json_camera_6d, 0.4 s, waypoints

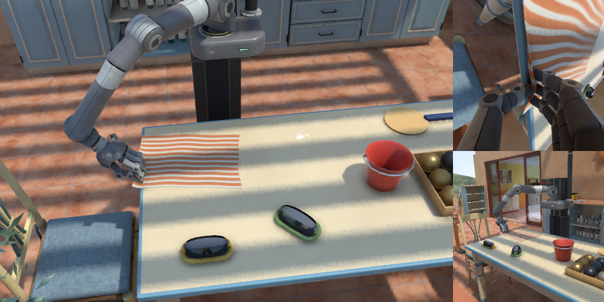R -334 87 1672, 63 59 51, 78 -45 -44, 0, tips 0 -4 170, 30 13 178, 0 17 177, -30 13 178. Camera 1203, -2 -74 -68
{"arm": {"position": [-0.334, 0.087, 1.672], "rotation": [0.029, -0.670, 0.742, 0.776, -0.453, -0.440], "gripper": 0.000, "thumb": [0.000, -0.004, 0.170], "index": [0.030, 0.013, 0.178], "middle": [0.000, 0.017, 0.177], "ring": [-0.030, 0.013, 0.178]}}

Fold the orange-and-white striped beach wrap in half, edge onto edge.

{"arm": {"position": [-0.322, 0.081, 1.666], "rotation": [0.030, -0.677, 0.735, 0.851, -0.368, -0.373], "gripper": 0.000, "thumb": [0.000, 0.004, 0.170], "index": [0.030, 0.012, 0.178], "middle": [0.000, 0.002, 0.172], "ring": [-0.030, 0.013, 0.178]}}
